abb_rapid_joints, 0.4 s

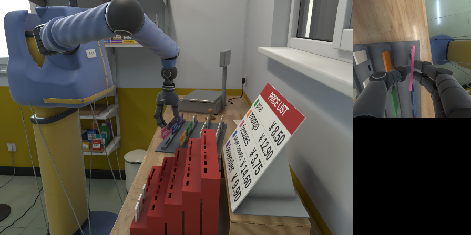R joints 102 33 -114 126 -70 2 7, 568 -112 115, -7 2 -100, -99 11 7, 0, tips 0 -12 176, 15 10 177, -15 10 178. Torso joints 834. Base. Camera 951 -1421 586, -23 92 -30, 97 24 -1
MoveAbsJ [102.2,33.4,-113.6,126.1,-69.6,2.1,6.8], vmax, fine, tool0;
g_MoveTo 0.0;
Set_thumb [0.0,-12.5,175.8];
Set_index [15.2,9.9,177.4];
Set_middle [-15.2,9.5,177.7];
Set_torso [834.1];
Set_base [0.0,0.0,0.0];

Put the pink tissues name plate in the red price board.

MoveAbsJ [104.0,38.6,-113.5,127.3,-70.4,3.3,20.5], vmax, fine, tool0;
Set_thumb [0.0,11.8,162.8];
Set_index [15.2,-9.0,168.5];
Set_middle [-15.2,-9.6,168.4];
Set_base [-0.1,-0.1,0.0];
